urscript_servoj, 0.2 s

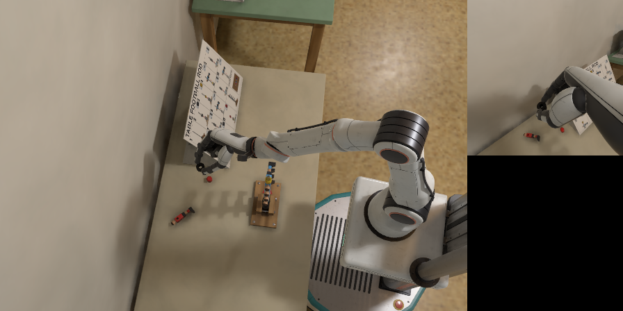R joints 9 14 130 -14 -26 80, 686 -13 337, 50 51 -69, 73 -69 2, 10, tips 22 44 176, 23 86 178, 9 64 89, -14 60 80, -31 59 72. Torso joints 589. Base. Camera 404 454 1759, 12 -34 -93, -97 -25 -4
servoj([0.1641, 0.2436, 2.2761, -0.2467, -0.4511, 1.3946])
rq_move(236)
set_thumb([0.022, 0.044, 0.176])
set_index([0.023, 0.086, 0.178])
set_middle([0.009, 0.064, 0.089])
set_ring([-0.014, 0.060, 0.080])
set_little([-0.031, 0.059, 0.072])
set_torso([0.589])
set_base([0.000, 0.000, 0.0000])

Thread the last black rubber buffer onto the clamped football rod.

servoj([0.2458, 0.1579, 2.3293, -0.6360, -0.4896, 1.6888])
rq_move(255)
set_thumb([0.022, 0.062, 0.172])
set_index([0.025, 0.069, 0.172])
set_ring([-0.014, 0.061, 0.079])
set_little([-0.030, 0.059, 0.072])
